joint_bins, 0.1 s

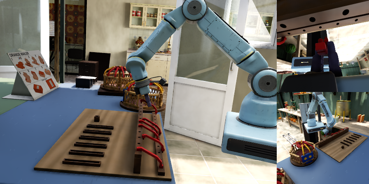R joints -5 45 8 100 -29 68 -21, 518 71 110, -34 -14 -93, 36 -93 1, 9. Torso joints 574. Base. Camera 188 1093 393, 35 -91 -21, -93 -37 7

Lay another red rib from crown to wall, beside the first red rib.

134 123 127 126 120 135 111 0 128 128 128 128
